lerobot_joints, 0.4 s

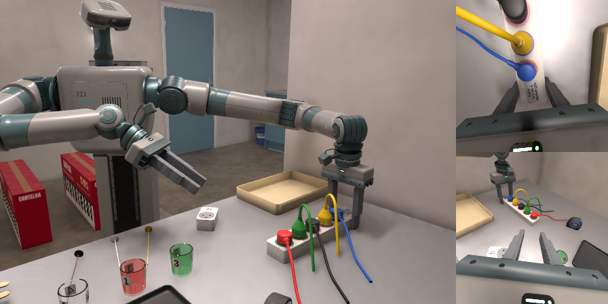R joints 83 -2 -88 101 -128 45 39, 503 357 160, 19 82 -55, 97 -23 0, 41. L joints -21 80 25 86 -102 94 -60, 402 756 17, -3 4 -100, -79 -61 0, 62. Torso joints 668. Camera 1252 425 438, -97 1 -26, 1 100 0
{"right_j1.pos": 83.2, "right_j2.pos": -2.1, "right_j3.pos": -87.6, "right_j4.pos": 101.4, "right_j5.pos": -128.3, "right_j6.pos": 44.6, "right_j7.pos": 39.3, "right_grip.pos": 32, "left_j1.pos": -21.3, "left_j2.pos": 80.3, "left_j3.pos": 25.1, "left_j4.pos": 86.2, "left_j5.pos": -101.9, "left_j6.pos": 93.9, "left_j7.pos": -60.0, "left_grip.pos": 48, "t1.pos": 667.9}

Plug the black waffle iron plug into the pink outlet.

{"right_j1.pos": 83.1, "right_j2.pos": -2.1, "right_j3.pos": -87.6, "right_j4.pos": 101.4, "right_j5.pos": -128.3, "right_j6.pos": 44.5, "right_j7.pos": 39.2, "right_grip.pos": 32, "left_j1.pos": -23.4, "left_j2.pos": 77.1, "left_j3.pos": 32.3, "left_j4.pos": 89.2, "left_j5.pos": -104.7, "left_j6.pos": 99.2, "left_j7.pos": -61.2, "left_grip.pos": 62, "t1.pos": 668.1}
